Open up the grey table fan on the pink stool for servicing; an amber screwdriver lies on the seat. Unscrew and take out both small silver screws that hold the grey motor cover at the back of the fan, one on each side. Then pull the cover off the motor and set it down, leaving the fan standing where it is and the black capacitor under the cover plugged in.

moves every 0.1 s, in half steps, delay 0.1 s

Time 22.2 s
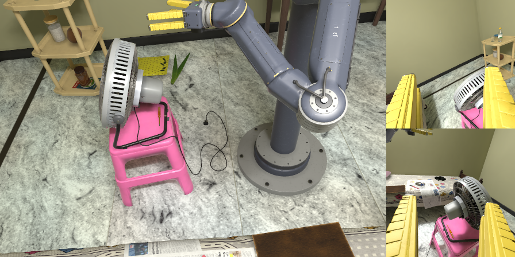C548 R473664597462507408408496538110e573636682 L463613465407507535536518592110e561635374

hold
R504506501502498499500 L498512506501498498500
R510516501507496498500 L497532518500496494500
R514526502509494498500 L496560532501494488500
R516530502509494498500 L492584544500492484500
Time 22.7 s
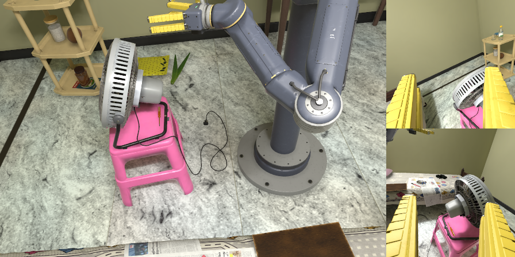C548 R474666597463510408407496536110e572636683 L462617467406510533535517592110e560637376

R518534503513492497500 L490598551501490480500
R524542502518490496500 L492602554499488479500e478588581
R528548503518490494500 L492600552499488479500e484584583
R530552504518488494500 L492602554502488478500
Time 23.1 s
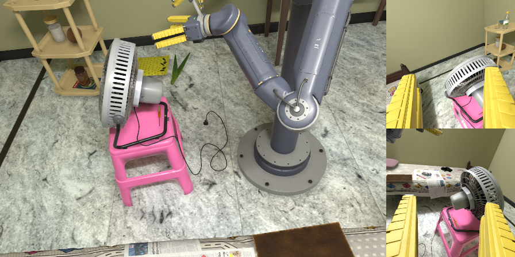C548 R478674597469520407405494530110e572634684 L461637477406522527530512595110e555653389

R530552504520488495500 L492602554502488478500
R529552501520488495500 L492600554501490480500
R531550502520488495500 L492600554499490479500
R528550503520488495500 L492602554500488477500e500556585
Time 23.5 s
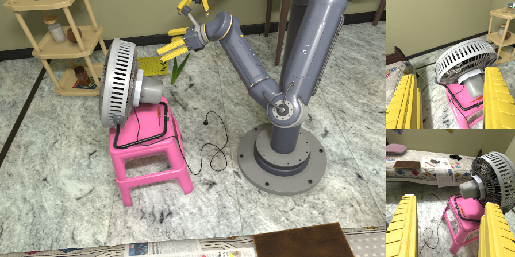C548 R485685598478533408403495522110e570631685 L459658488409535520524507597110e554668406

R529552506520488495500 L492600554500488477500e503554590
R530552504518490494500 L494598554500488477500
R528550503518490494500 L491600556500488475500
R528550503520488495500 L493600556502486476500
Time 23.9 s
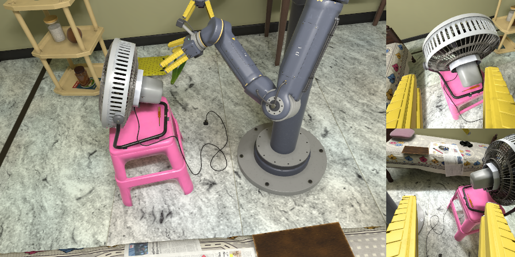C548 R491695599486545412401495514110e569630685 L457679499414550512517504599110e554678423

R528550503520488495500 L492600554502486476500
R530550504520488495500 L494598554500488475500
R526546503518490494500 L494598554500488475500
R520538503516492496500 L493598556500488475500
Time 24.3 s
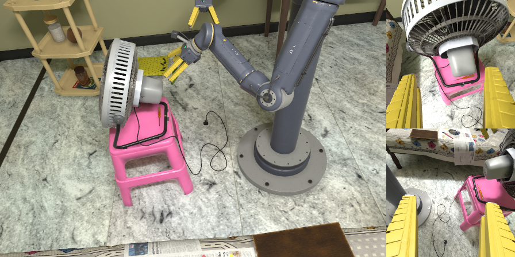C548 R497706599495557418400498505110e567630684 L455699511423564505508501600110e553684441

R518530503511492497500 L493586548501488480500
R516526502509494498500 L494566538500492484500
R512518501507496498500 L498540522501496490500
L500516508
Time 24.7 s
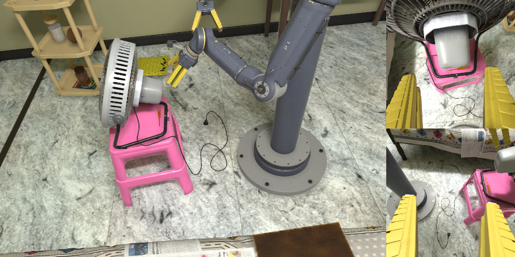C548 R500712600500563423400499500110e565631683 L454716520432574500501500600110e551686455

hold
hold
L498502501
L485516502500498500500
L470534504
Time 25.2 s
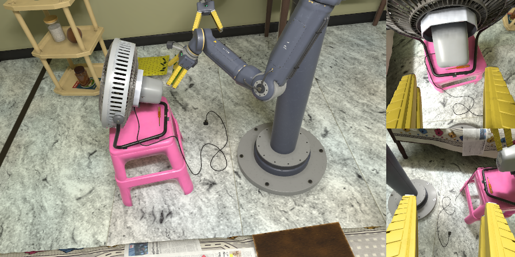C548 R500712600500564423400500500110e565631683 L454717520433574500500500600110e550686457

R500502500 L450556507501496498500
L438570508
L440568507500498500500
L449558503500498500500
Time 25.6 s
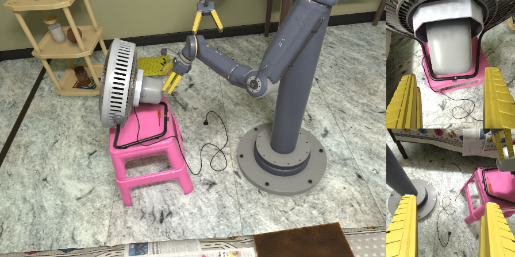C548 R500712600500564423400500500110e565631683 L445727522433575498498500600110e543683460

L458548501
L463540500
L473532499
L480524499
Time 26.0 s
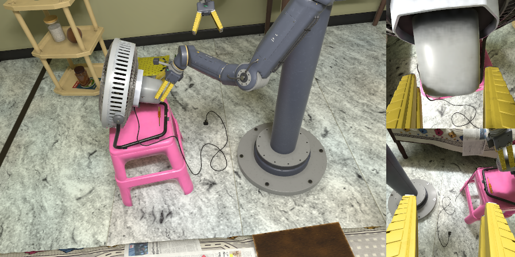C548 R500712600500564423400500500110e565631683 L435738522433575498497500600110e536680465

hold
L496504501
hold
L500500500500500500460
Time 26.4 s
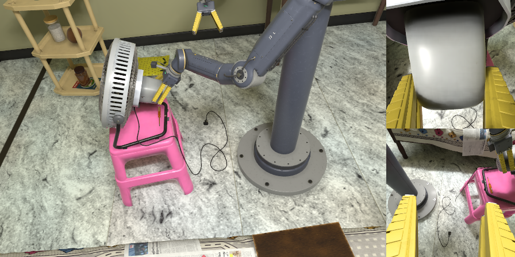C548 R500712600500564423400500500110e565631683 L432741522433575498497500600110e534678466

L500500500500500500460
L500500500500500500460
L500500500
L500500500500500500490
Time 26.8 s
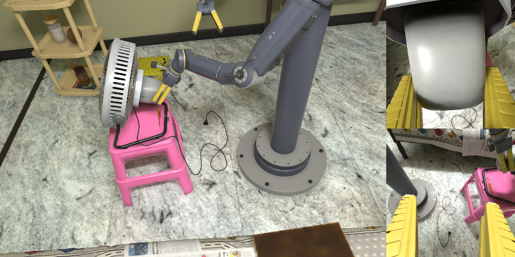C548 R500712600500564423400500500110e565631683 L432741522433575498497500600107e534678466

L501500498500500500490
L501500498500500500490
L501500498500500500490
hold
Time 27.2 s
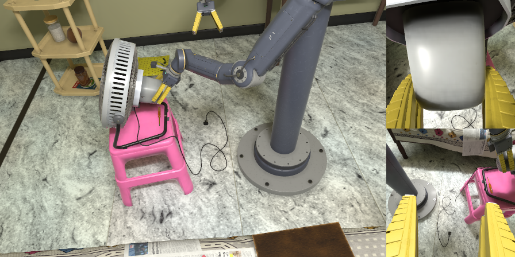C548 R500712600500564423400500500110e565631683 L432741522433575498497500600099e533678466

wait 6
L502502499
L506504500
L513504499
L518504501
L525504500
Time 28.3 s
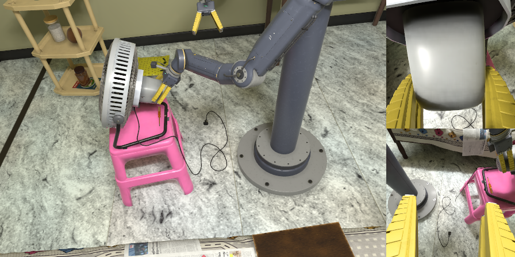C548 R500712600500564423400500500110e565631683 L432741522433575498497500600099e534678466

L524504502
L522504502
hold
hold
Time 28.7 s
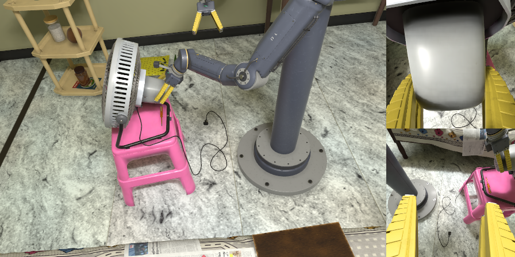C548 R500712600500564423400500500110e565631683 L436741522433575498496500600099e536680465

hold
L520502503e520510495
L536502504e533518492
L552502506
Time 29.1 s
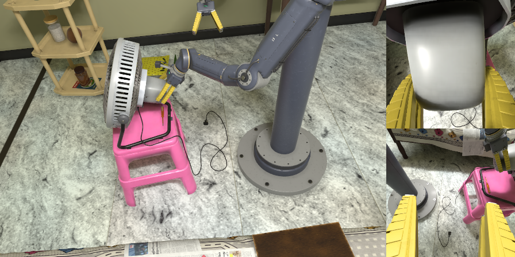C548 R500712600500564423400500500110e565631683 L438741522433575498496500600099e538681465

L559502505500502500500
L561502506
L565502505
L564502507
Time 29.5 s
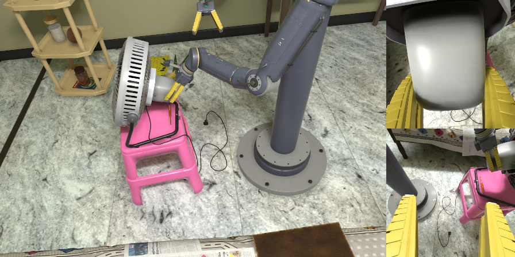C548 R500712600500564423400500500110e565631683 L449741523433574498497500600099e546685463

L561502506
L554502506
L546502506
L530502504
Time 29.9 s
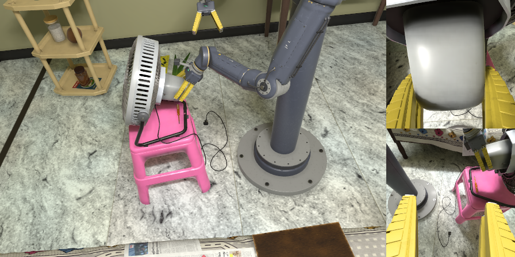C548 R500712600500564423400500500110e565631683 L459741524433574498497500600099e555688461

hold
L506502502500502500500
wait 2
R496520484 L520502503
R492544469 L536502504
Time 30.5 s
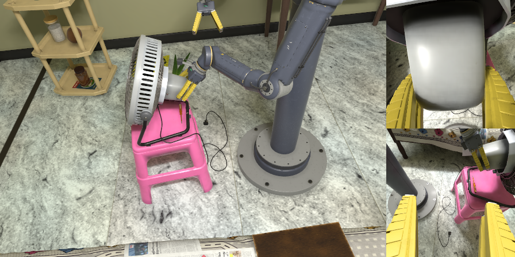C548 R500712600500564423400500500110e565631683 L462741524433574498497500600099e557689460

R489572449 L550502505
R485590440 L557502505
R483600431502500501500 L559502505
R483602431 L564502507501502498500
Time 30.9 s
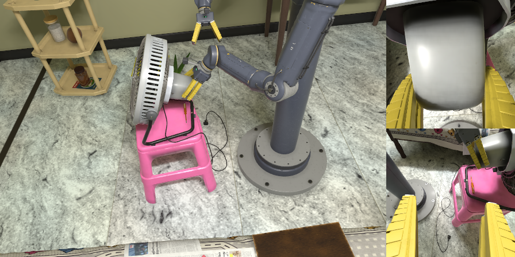C548 R498726591501564423400500499110e560643675 L469741524433574498497500600099e563690459

R483598431 L567502506
R483594433502500501500 L569502506
R486580438 L569502506500502500500
R489566441 L566502507
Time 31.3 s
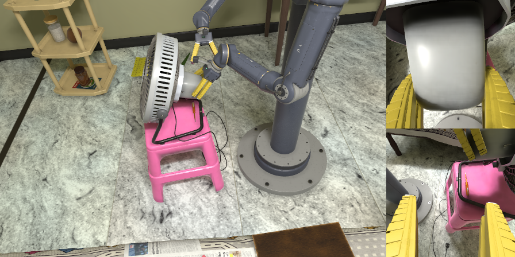C548 R494746577501564423400500499110e554658660 L481741525433574498498500600099e572692457

R490548445 L562502506
R491538448 L557502505
R491534450 L552502506
R493534450 L546502506501502498500
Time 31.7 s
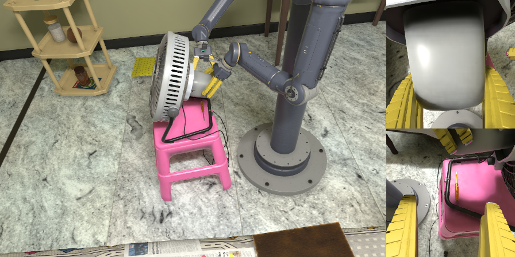C548 R492757565501564423400500499110e550667647 L492741526433574499498500600099e581693456

R491534448 L532502504
R493534450
R492528459
R495520472
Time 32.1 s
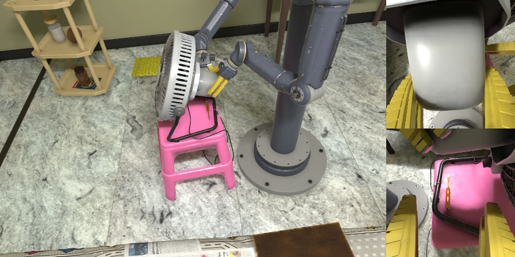C548 R491764554501564423400500499110e546672637 L498741527433574499498500600099e585694456

R497510487
hold
R500500500
hold
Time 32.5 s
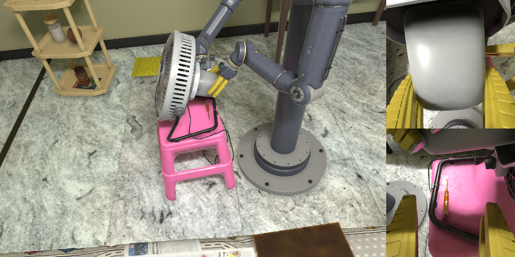C548 R490767551501564424400500499110e545674632 L498741527433574499498500600099e585694456

R500500500500500500460 L504502501500502500510
R500500500500500500460 L502500501500500500500
R499502498500500500460 L499498502
R499514479500498500500
R498528460500494500460 L504494501
R499546442500492500460 L525472500
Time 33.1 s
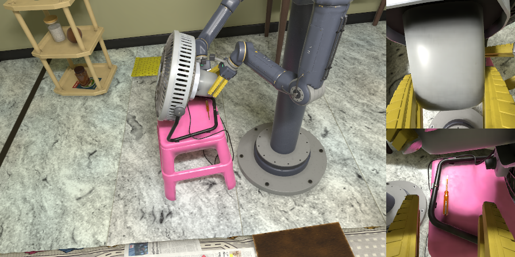C548 R490768549501564424400500498098e545675630 L498741527433574499498500600110e585694456

R498558439500492500460 L548448500
R501560459500494500472 L560434502
R498552483502498501500 L556438500
R500536500 L535460501
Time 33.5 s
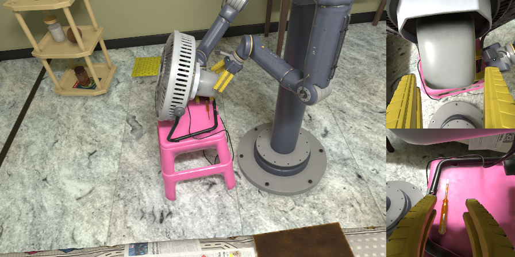C548 R490779538506564423400500493046e540679611 L506732527433574499499500600110e593694456

R500520500 L513484499
R501512502 L500498500
hold
hold
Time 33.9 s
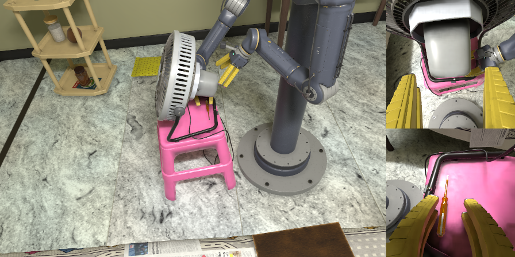C548 R489783538506564423400501493046e538680605 L510727527433574499498500600110e597694456

hold
hold
hold
R503508503
R503508503501500504475
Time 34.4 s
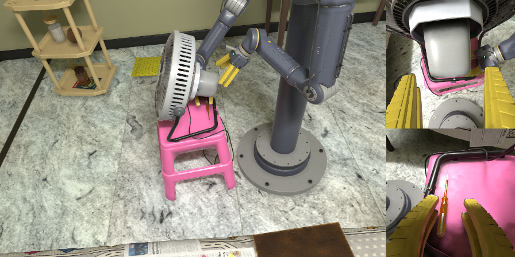C548 R489783538507564424400502493046e538680604 L510727527433574499498500600110e597694456

hold
hold
hold
hold
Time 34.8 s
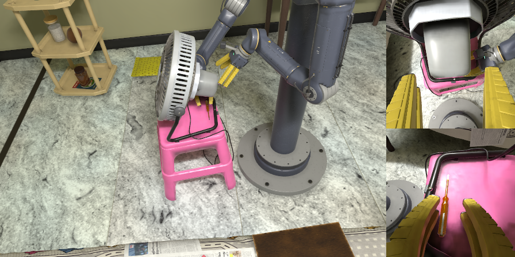C548 R490783538507564424400503493037e538680605 L510727527433574499498500600110e597694456

hold
hold
R500504500
R500506500499500502478
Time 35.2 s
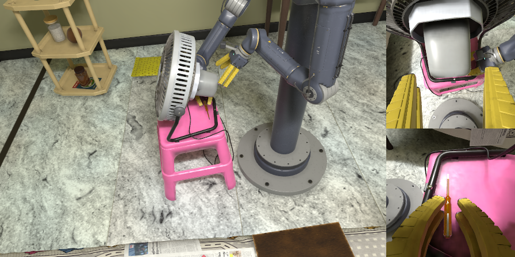C548 R490784538505565424400501493022e539680604 L510727527433574499498500600110e597694456

R501506498
hold
hold
R502506501
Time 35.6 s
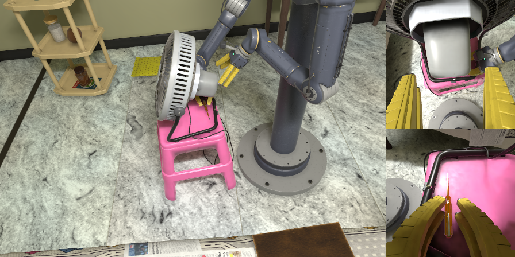C548 R490784538505564424400500493015e538680603 L510727527433574499498500600110e597694456

R502508501
hold
hold
hold
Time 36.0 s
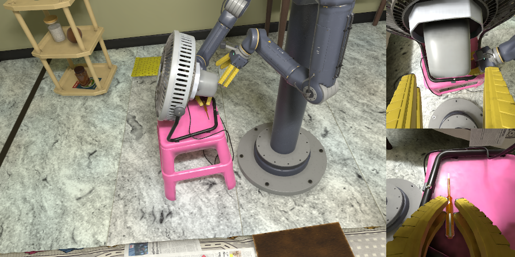C548 R489784538505564424400500493011e538680602 L510727527433574499498500600110e597694456

hold
hold
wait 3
R502498501 L502496494507496496492
R502482501 L504492486515492492483
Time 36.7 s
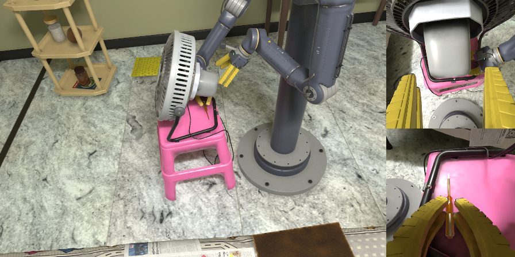C548 R489784538505564424400500493011e538680602 L510727527433574499498500600110e597694456

R502462501 L503490480519490491500
R505446505 L504490478522488489467
R521438522 L505486474528486487500
R543438541499500498500 L506482471533484486465
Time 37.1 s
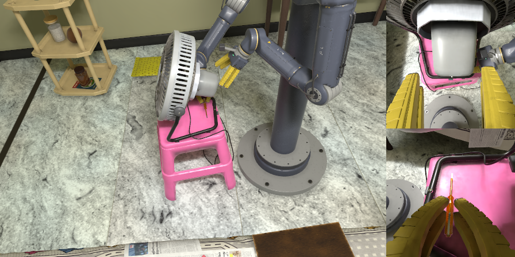C548 R490778539505565424400500493009e540679614 L511725524438578504491488599097e600693454

R559438557497502495500 L504480468535482485500
R565440559497504487500 L506482469536482483476
R559440541496514468500 L506482469536482483500
R551442520495524449500 L506482469536482483483
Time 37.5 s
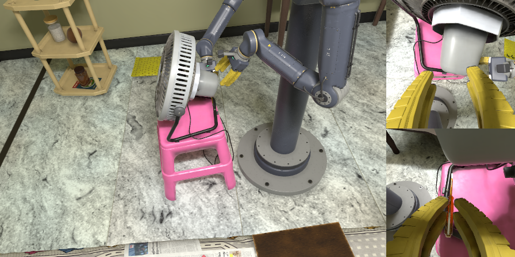C548 R500765548505565424400503496009e548673637 L512721517446582517477466591056e605692449

R545442508496530437500 L507482475535482485500
R540442505495532432500 L508482479535482485493e521492475
R541442503496532431500 L511482482536482483500e523490477
R541442503496532431500 L511482482536482483500e521490475
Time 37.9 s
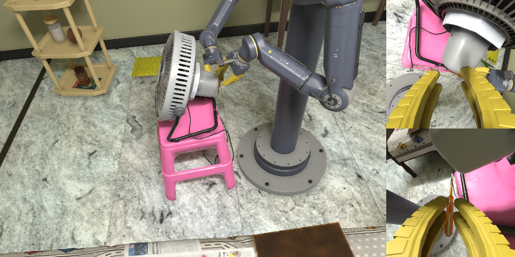C548 R510753551515559421410542515009e551668647 L514718512452582532461448576035e609690443

R541442503497532433500 L509484488536482483500
R541442503495534432500 L512484493536482483500
R539442500495534432500 L512484495535482485500
R534442497495534432500 L512484495535482485500
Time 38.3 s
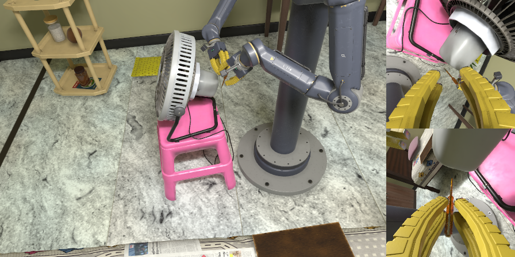C548 R518741552521548415446578531009e554664654 L516714509457578547445437555035e613688437

R522444479497532433500 L514486495535482485500e528488481
R509444459497532433500 L512486495535484485500e529486483
R499442442495532432500 L512486495538484483500e529486483
R495442434495534432500 L512484495538482483500
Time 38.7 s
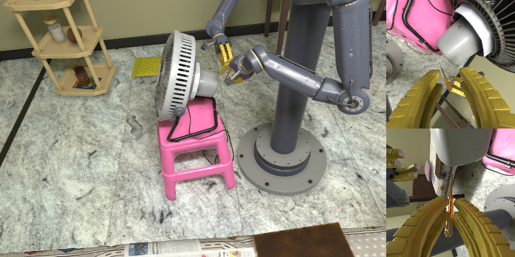C548 R523729548521536409496593536009e558662658 L519711508459569560432433531035e618686433

R491442431497534433500 L514484495536482483500
R490444431497534433500 L512484495535482485500
R490442431497534433500 L510486494530484487500
R490444435497532435500 L509488496525488490500
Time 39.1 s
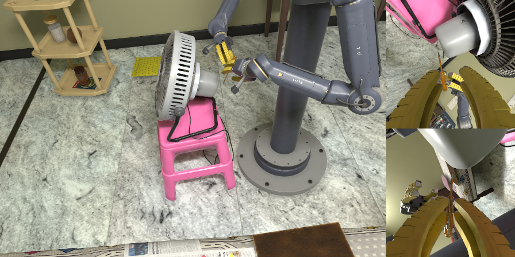C548 R522718534513526404548583529009e557664655 L521707507458557571422438504035e624683430

R492454446498528446500 L507490498521490491500e519492499
R494468461498520460500 L505492497519492493500e516494502
R497482481497512479500 L504496499512494495500
R500494494
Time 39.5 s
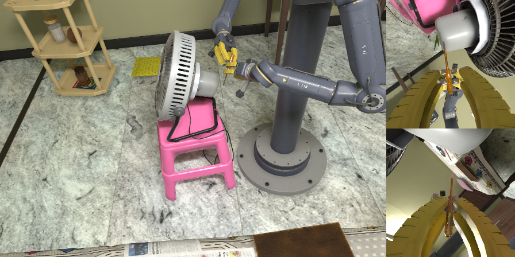C548 R520708523503522402580558515009e553664653 L523705507456548576418444488035e629681429

hold
hold
L497502505
L493508512
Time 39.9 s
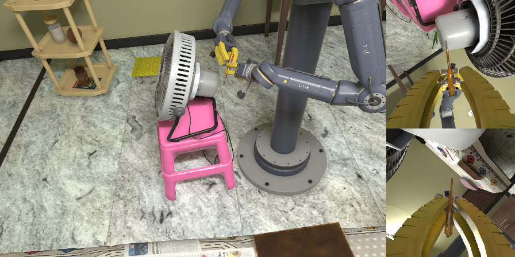C548 R520707522502521402582555513009e554665652 L523705506455547576418445486035e629680429

L490514522500502500500
L487518525
L486518527
L486516527
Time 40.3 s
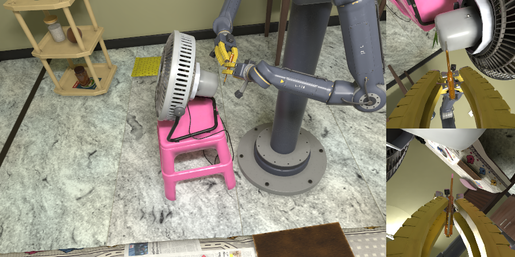C548 R520707522502521402582556513009e554665652 L521708510456547577418445486035e627682432

L487514524
L491510516e494510523
L495506509
hold
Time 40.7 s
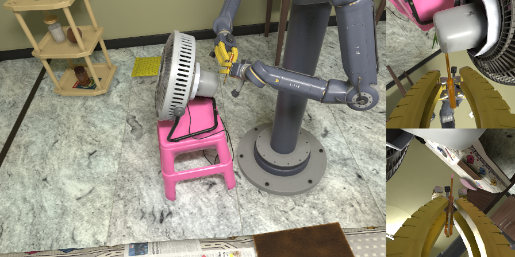C548 R520707522502521402582556513009e554665652 L518711515456546577418445486035e624685437

hold
L500500500499500502465
hold
hold
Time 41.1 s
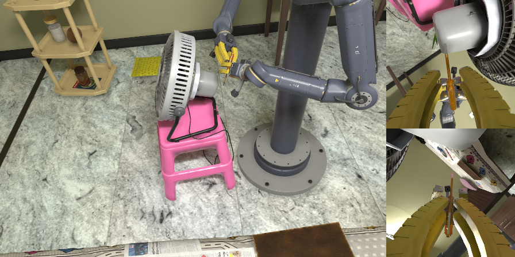C548 R520707522502521402582556513009e554665652 L518711515456546577418444487035e624685438

hold
hold
hold
hold
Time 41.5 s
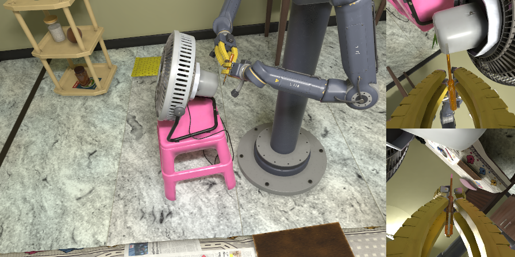C548 R520707522502521402582556513009e554665652 L518711515456546577418444487013e625685438

hold
hold
hold
R501498498500498500525
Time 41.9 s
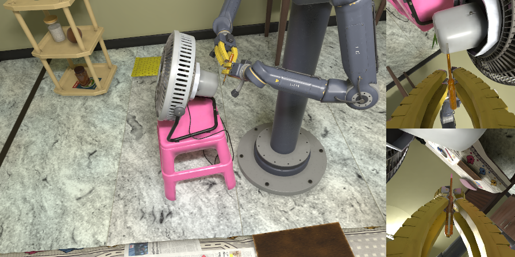C548 R520707522502521402582555513009e554665653 L518711515456546577418444487010e625685438

hold
hold
R501500498500500500500
hold
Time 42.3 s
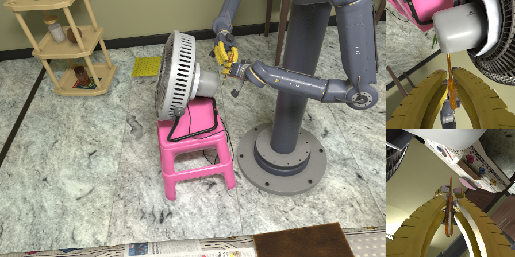C548 R520707522502521402582555514024e553665653 L518711515456546577418444487010e625685438

hold
R503496511
R504486532
R507478550502508492500
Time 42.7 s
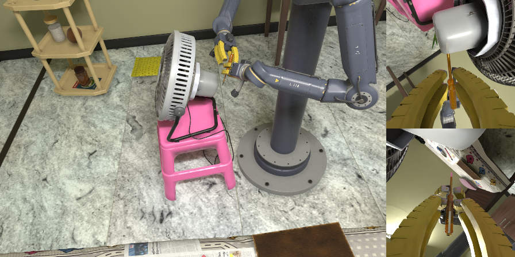C548 R520707523502521402582555514035e554664653 L518711515456546577418444487010e625685438

R511472551502518478500
R517474536505532460500
R521478514506542446500
R521480497506548439500
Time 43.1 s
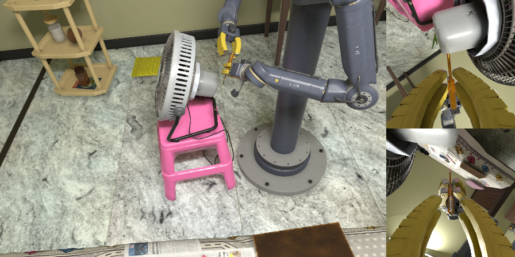C548 R523702532491525404593537501035e558657663 L518711515456546577418444487010e625685438

R520482493506552438500
R519484497507554434500
R521486497510554432500
R522488496510556430500
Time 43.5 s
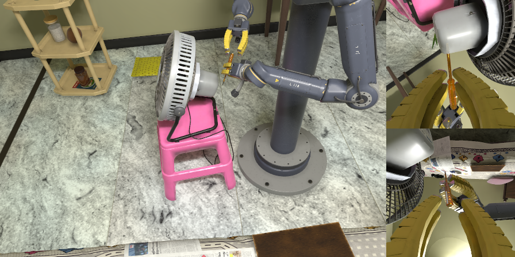C548 R527698531470538412594494466035e548649665 L518711515456546577418444487010e625685438

R515498490511556428500
R504510485508556430500
R493520480507546442500e486548443
R488528476508534456500
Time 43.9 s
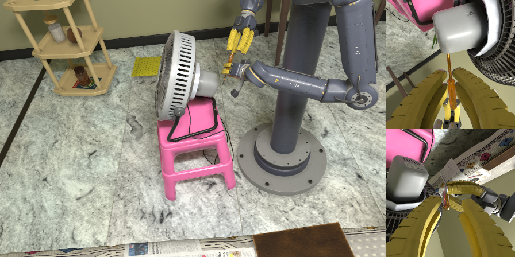C548 R529698529464560429560457433035e546656658 L518711515456546577418444487010e625685438

R481534470504520476500
R482534466
R485530471
R487522480 L500500500
